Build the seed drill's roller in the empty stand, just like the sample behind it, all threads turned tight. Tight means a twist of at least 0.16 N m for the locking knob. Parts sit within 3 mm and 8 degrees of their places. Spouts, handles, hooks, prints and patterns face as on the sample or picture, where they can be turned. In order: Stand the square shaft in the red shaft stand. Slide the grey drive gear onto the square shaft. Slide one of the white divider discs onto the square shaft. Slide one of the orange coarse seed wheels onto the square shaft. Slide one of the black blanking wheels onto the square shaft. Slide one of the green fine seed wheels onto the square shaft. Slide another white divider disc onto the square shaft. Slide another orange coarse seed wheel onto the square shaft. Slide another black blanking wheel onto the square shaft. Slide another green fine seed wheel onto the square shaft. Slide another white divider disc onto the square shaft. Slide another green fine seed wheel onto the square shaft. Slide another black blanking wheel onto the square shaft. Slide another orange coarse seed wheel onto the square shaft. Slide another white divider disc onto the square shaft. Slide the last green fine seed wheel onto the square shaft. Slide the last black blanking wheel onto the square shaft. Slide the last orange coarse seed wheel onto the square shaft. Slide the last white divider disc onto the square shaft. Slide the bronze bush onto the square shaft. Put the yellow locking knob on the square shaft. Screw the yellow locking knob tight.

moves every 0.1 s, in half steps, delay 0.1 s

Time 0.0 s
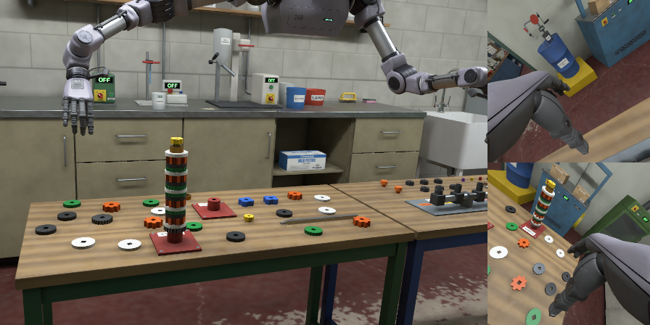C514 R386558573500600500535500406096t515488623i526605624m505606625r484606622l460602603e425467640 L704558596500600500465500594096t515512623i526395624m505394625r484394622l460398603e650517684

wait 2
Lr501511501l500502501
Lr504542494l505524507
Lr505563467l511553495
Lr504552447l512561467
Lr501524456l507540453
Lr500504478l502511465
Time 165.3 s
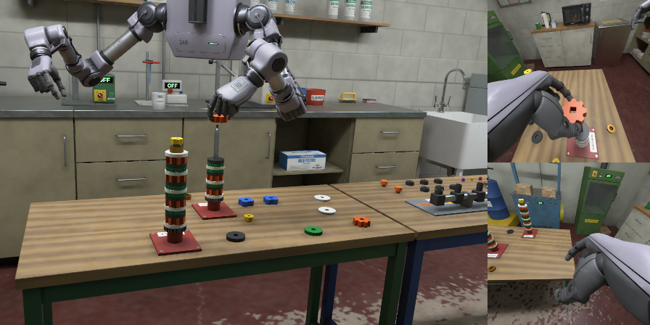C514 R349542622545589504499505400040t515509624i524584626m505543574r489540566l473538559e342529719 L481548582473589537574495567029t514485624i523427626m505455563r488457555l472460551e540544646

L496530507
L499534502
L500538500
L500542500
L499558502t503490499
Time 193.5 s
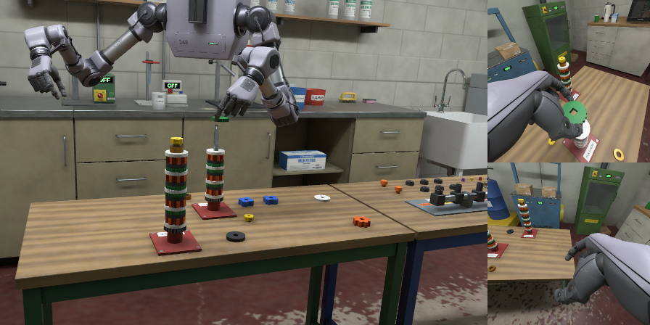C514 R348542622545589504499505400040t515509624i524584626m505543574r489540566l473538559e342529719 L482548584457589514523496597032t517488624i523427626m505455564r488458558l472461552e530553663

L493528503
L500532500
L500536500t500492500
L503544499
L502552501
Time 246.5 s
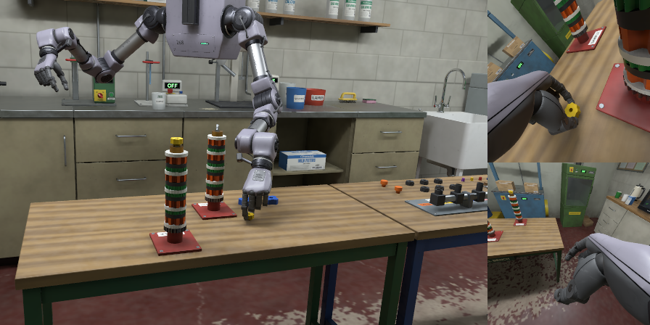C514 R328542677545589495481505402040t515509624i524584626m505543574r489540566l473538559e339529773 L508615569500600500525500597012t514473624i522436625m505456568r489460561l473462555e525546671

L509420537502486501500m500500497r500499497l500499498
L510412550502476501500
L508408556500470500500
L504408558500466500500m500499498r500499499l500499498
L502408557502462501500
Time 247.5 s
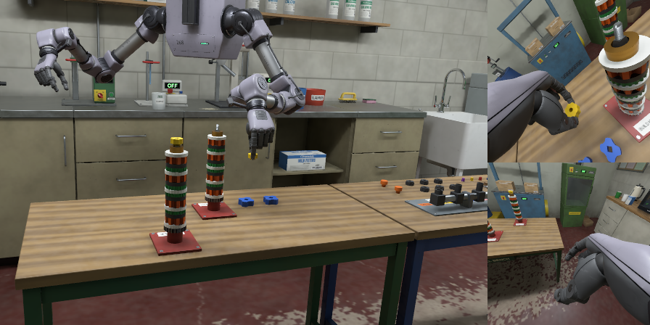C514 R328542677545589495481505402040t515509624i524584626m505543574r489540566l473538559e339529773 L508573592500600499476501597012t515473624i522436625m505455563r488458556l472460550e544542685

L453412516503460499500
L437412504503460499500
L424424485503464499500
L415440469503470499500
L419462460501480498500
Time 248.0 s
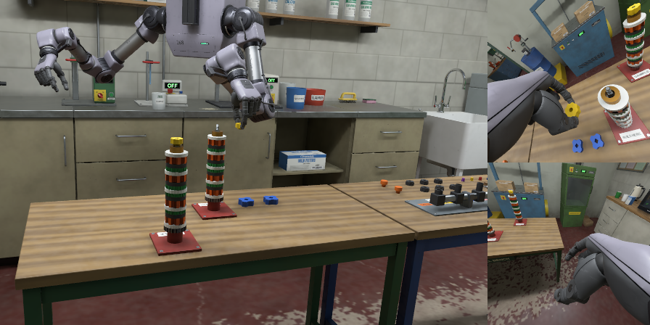C514 R328542677545589496481505402040t515509624i524584626m505543574r489540566l473538559e339529773 L494550594499600500443500582012t515473624i522436625m505455563r488457556l472460550e502551673

L430480460501488498500
L452496470
L470504480500498500500
L488506489
hold
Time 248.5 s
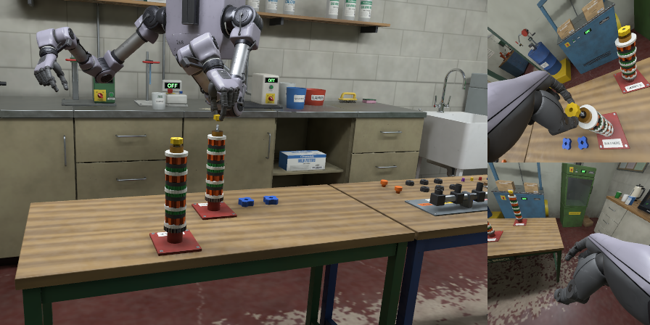C514 R328542677545589496481505402040t515509624i524584626m505543574r489540566l473538559e339529773 L481547587500600500436500577012t515473624i522436625m505455563r488457556l472460550e486547667

hold
hold
Lt502487497i499513496l500500501
L500504500t503483495i499517494
L500508500t503482495
L502510501
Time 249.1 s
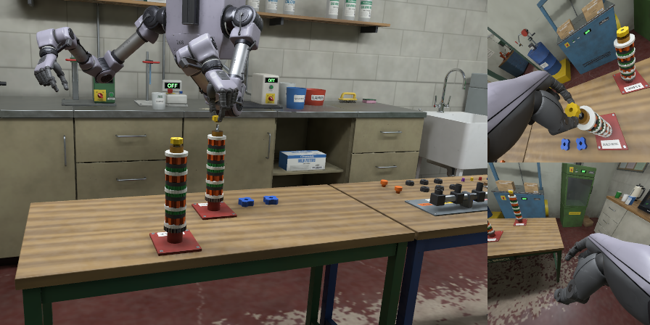C514 R328542677545589495481505402040t515509624i524584626m505543574r489540566l473538559e339529773 L480548586500600500436500577012t514472624i522436625m505455563r488457556l472460551e486547668

L503508499
L504506498
L504508498
L501508498
L500500500
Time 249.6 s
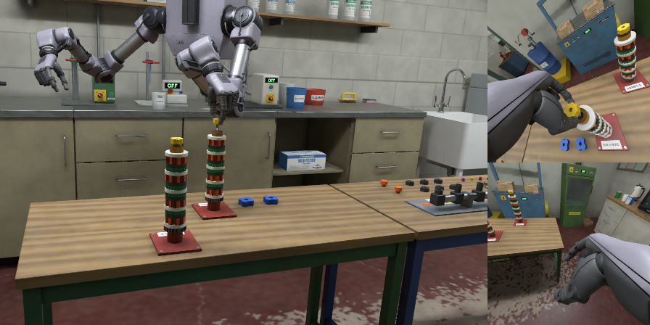C514 R328542677545589495481505402040t515509624i524584626m505543574r489540566l473538559e339529773 L481549586500600500436500577011t514472624i522436625m505455563r488457556l472460551e487547668

hold
hold
hold
hold
hold
L500498500
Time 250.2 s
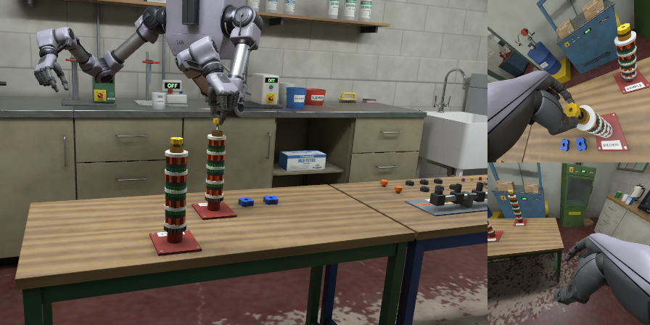C514 R328542677545589496481505402040t515509624i524584626m505543574r489540566l473538559e339529773 L481549586500600500436500577011t514472624i522436625m505455563r488457556l472460551e487547668

L500494500
L500490500
L500490500
hold
hold
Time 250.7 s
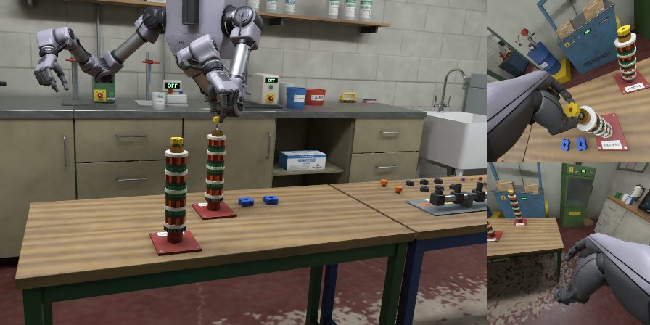C514 R328542677545589495481505402040t515509624i524584626m505543574r489540566l473538559e339529773 L481548586500600500436500577011t514472624i522436625m505455563r488457556l472460551e487547667

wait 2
L496504499
L494508501
L497508501
L503508499
L506508499
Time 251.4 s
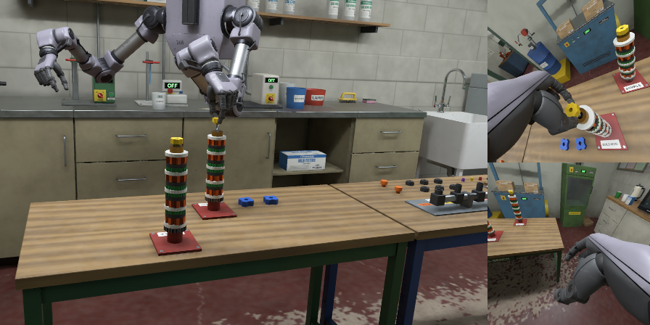C514 R328542677545589496481505402040t515509624i524584626m505543574r489540566l473538559e339529773 L481549586500600500436500577011t514472624i522436625m505455563r488457556l472460551e487547668

L503508499t505483495i498518494
L500508500
L498510499
L498512499
L500512500
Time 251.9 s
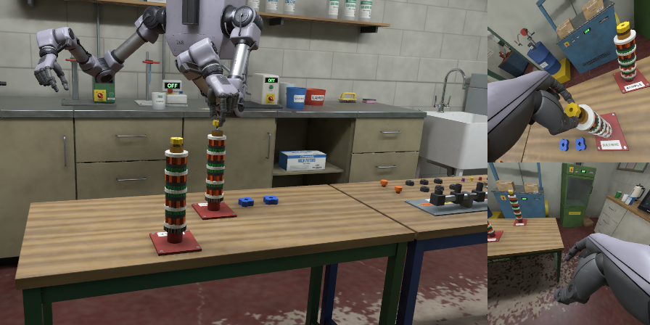C514 R328542677545589495481505402040t515509624i524584626m505543574r489540566l473538559e339529773 L481551586500600500436500577012t515472624i522436625m505455563r488457556l472460551e488548669

L500512500
L500500500
hold
hold
L500500500
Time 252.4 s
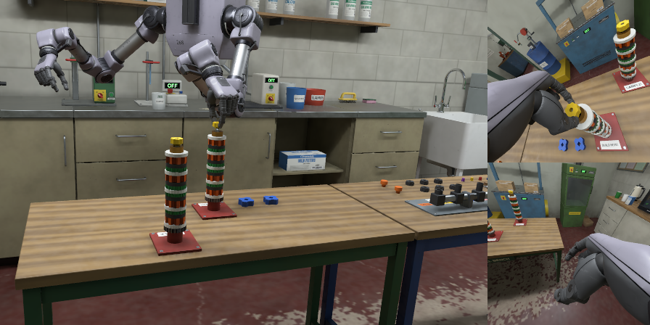C514 R328542677545589495481505402040t515509624i524584626m505543574r489540566l473538559e339529773 L481552586500600500436500577012t515472624i522436625m505455563r488457556l472460551e488548669

hold
hold
L501500503500512500500
L499500504500528500500
L501502503500562500500
L501502498500594500500
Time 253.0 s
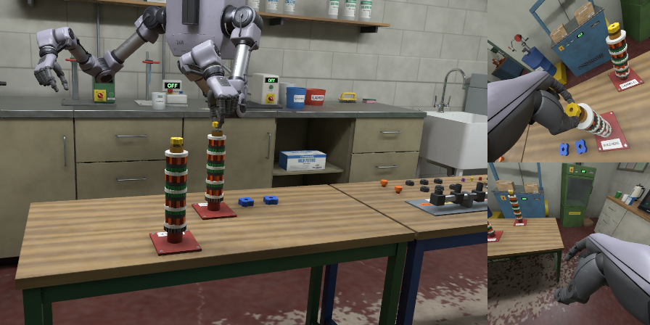C514 R328542677545589495481505402040t515509624i524584626m505543574r489540566l473538559e339529773 L481552586500600500454500589012t516473624i522436625m505455563r488457556l472460551e492550671

L502502497500614500500t501482495
L501500498500618500500
L498500499502618501500
L498500499502616501500
L498502499502616504500
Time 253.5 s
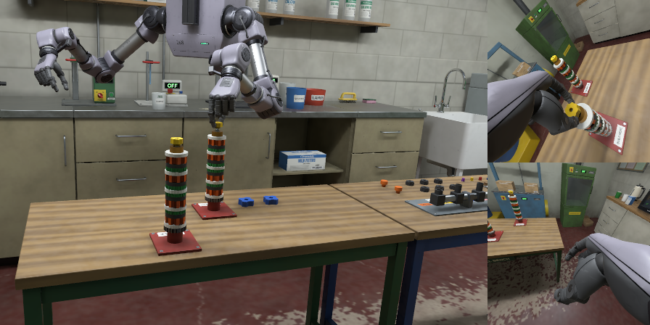C514 R328542677545589495481505402040t515509624i524584626m505543574r489540566l473538559e339529773 L481552585502600500542499591012t515472624i522436625m505455563r488457556l472460551e523546669

L498502499502614504500
L498500499501614503500
L498500499502614501500
L498500499502616501500
L497500501502610501500
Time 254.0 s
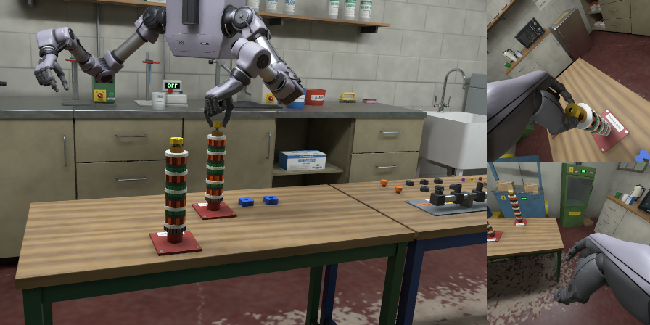C514 R328542677545589495481505402040t515509624i524584626m505543574r489540566l473538559e339529773 L480552585501600500600499503012t515472624i522436625m505455563r488457556l472460551e534529653

L496500502501574503500
L499500502502532501500
L502500501
hold
Lt503487497i499513496
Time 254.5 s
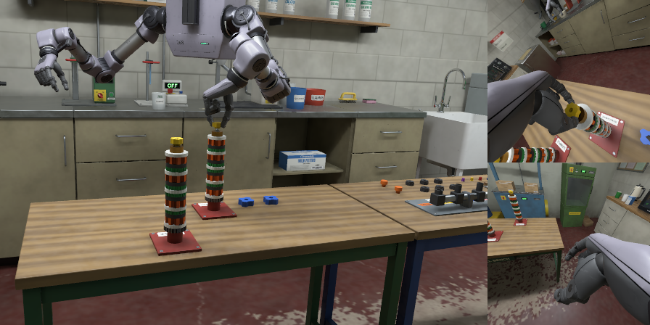C514 R328542677545589496481505402040t515509624i524584626m505543574r489540566l473538559e339529773 L480552585500600500596500470012t514472624i522436625m505455563r488457556l472460551e526528647

L500500500500496500500t501495499i500504499
L500500500500486500500t500501500i500499500
L503500499501454498500
L503502499499420497500t500501500i500499500
L504502501498402499500
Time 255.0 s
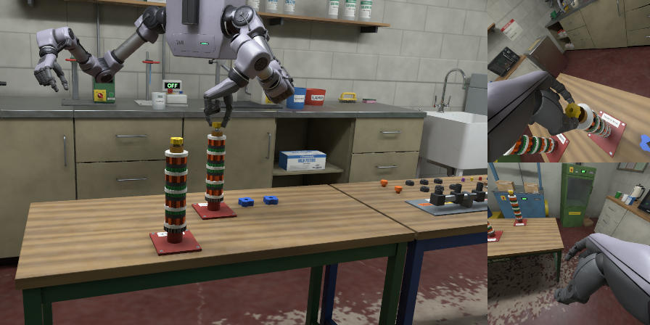C514 R328542677545589495481505402040t515509624i524584626m505543574r489540566l473538559e339529773 L480552585501600501600499500015t514474624i522434626m505455563r488457556l472460551e533529652

L503500502499398502500t500503500i500498500
L503500499499398502500t501505500i501495500m500501503r500501503l500501502
L502500501499398502500t501504500i501494500m500501507r500502506l500502505
L501500503499400502500t501502500i501496500m500502507r500503507l501502506
L501500503498400499500i500499500m500500506r500501506l500501505
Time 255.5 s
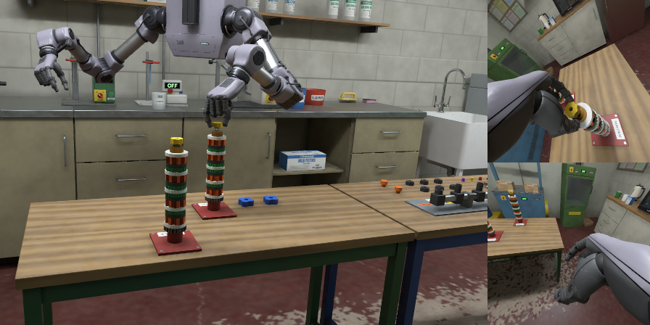C514 R328542677545589496481505402040t515509624i524584626m505543574r489540566l473538559e339529773 L481552585500600500563500578021t515479624i523428626m505457569r489460561l473462556e537538666

L501502503499396497500i500501500m500500505r500500504l500501503
L499502504501398498500r500500503l500500502
L499500504501394498500
L501500503501398498500t500499500
L498502503502398497500
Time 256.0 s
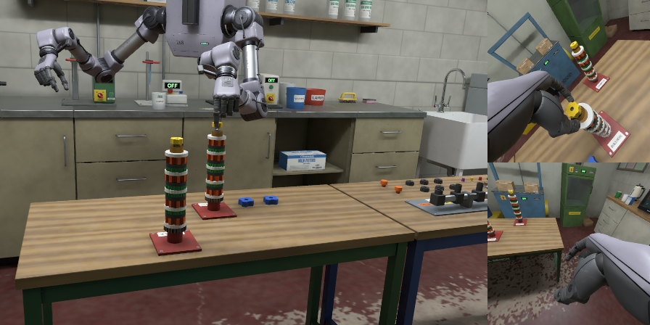C514 R328542677545589496481505402040t515509624i524584626m505543574r489540566l473538559e339529773 L481552586499600500486500599021t515479624i523429626m505457574r489460566l473462559e509550671

L497502505502404497500
L495500504502436497500
hold
L500502500501496498500
hold
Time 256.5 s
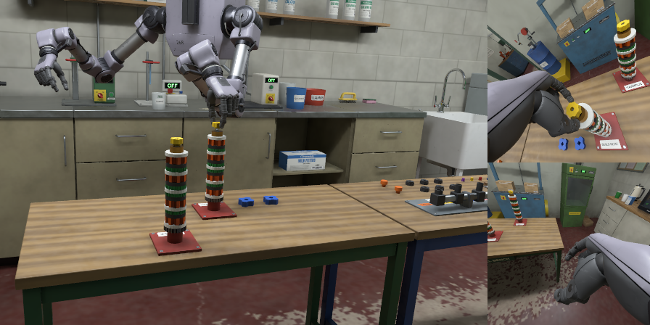C514 R328542677545589496481505402040t515509624i524584626m505543574r489540566l473538559e339529773 L481552587500600500436500577020t515478624i523429626m505457574r489460566l473462559e488548670

Lt500498500i500503500
L498500499500504500500t500495500i500506500
L498498499500508500500
L500498500500510500500t500496500i500506500
L500500500500516500500t500496500i500502500
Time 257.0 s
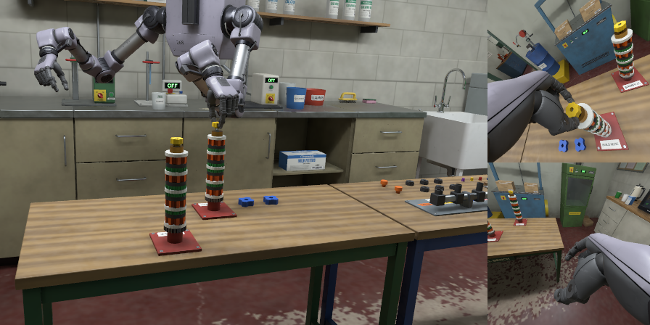C514 R328542677545589496481505402040t515509624i524584626m505543574r489540566l473538559e339529773 L481552586500600500439500580014t515474624i522434626m505457574r489460566l473462559e488549670

L501500498500552500500t500497499i500505498
L501500498502590501500t500491497i499511496m500500498r500499498l500500499
L504500498500612500500t501485495i499517494m500500497r500500497l500500497
L501500496500618500500t501483495i499517494m500500497
L498498496500620500500m500500497r500500497
